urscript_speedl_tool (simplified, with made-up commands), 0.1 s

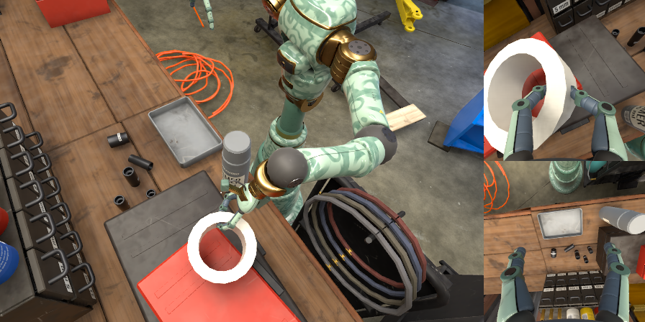R -75 384 628, 0 100 0, 51 0 -86, 83, tips 0 -50 96, 0 49 97. L -19 529 196, -65 72 -24, -10 24 97, 12, tips 0 7 93, 0 -15 97. Camera 815, 4 85 52, 100 -4 0

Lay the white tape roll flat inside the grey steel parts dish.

right: speedl(in_tool([0.000, 0.000, 0.000, 0.00, 0.00, 0.00]), a=5)
right: rq_move(0)
right: set_thumb([0.000, 0.000, 0.000])
right: set_index([0.000, 0.000, 0.000])
left: speedl(in_tool([0.028, 0.043, 0.008, 0.02, 0.01, 0.02]), a=5)
left: rq_move(255)
left: set_thumb([0.000, 0.000, 0.000])
left: set_index([0.000, 0.000, 0.000])
